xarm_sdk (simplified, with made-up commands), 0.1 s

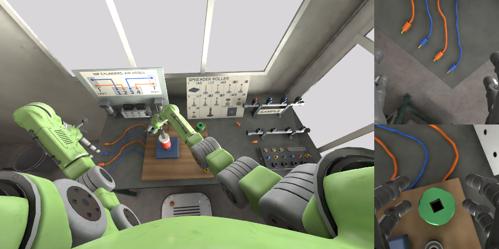R 577 211 78, 15 62 -77, 97 -25 -1, 68, tips 19 -41 147, 18 44 147, -18 43 147, -18 -43 147. L 407 472 222, 4 -5 -100, -75 -66 0, 126, tips 18 74 147, 18 -74 147, -18 -74 147, -18 74 147. Base. Camera 102 -2 839, 53 -4 -85, -7 -100 0
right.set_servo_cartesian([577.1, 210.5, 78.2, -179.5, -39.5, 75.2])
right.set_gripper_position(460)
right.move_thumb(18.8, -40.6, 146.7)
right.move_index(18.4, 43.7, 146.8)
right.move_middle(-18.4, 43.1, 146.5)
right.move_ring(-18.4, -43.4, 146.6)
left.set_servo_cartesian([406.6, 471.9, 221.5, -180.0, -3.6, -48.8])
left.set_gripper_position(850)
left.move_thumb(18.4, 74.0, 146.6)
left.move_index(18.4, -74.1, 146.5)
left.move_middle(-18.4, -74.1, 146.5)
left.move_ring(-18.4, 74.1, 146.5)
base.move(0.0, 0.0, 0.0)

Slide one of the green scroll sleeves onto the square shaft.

right.set_servo_cartesian([576.7, 210.8, 66.4, -179.6, -39.6, 75.2])
right.set_gripper_position(372)
right.move_thumb(18.8, -38.0, 146.6)
right.move_index(18.4, 31.9, 146.8)
right.move_middle(-18.4, 31.2, 146.5)
right.move_ring(-18.4, -31.5, 146.6)
base.move(0.0, 0.2, 0.0)
